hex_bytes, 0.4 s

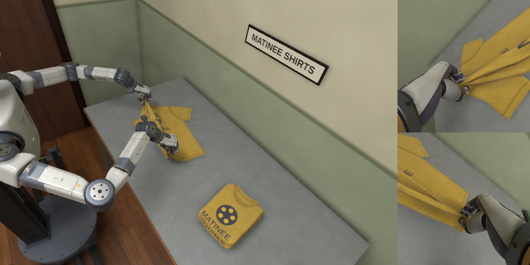R -74 929 789, 0 100 1, 90 0 44, 2, tips 16 40 123, 21 59 125, 4 56 125, -12 54 121, -28 55 109. L -246 928 1142, 0 100 -1, -89 0 -45, 4, tips 17 -40 122, 21 -59 125, 4 -59 124, -13 -56 122, -28 -57 109. Base. Camera 1026, 6 71 70, 100 -8 0

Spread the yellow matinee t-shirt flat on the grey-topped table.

7FC86B633800800800FFF8008008008008008008008008008008008008008008007FF795639800800800FFF800800800800800800800800800800800800800800800800800800
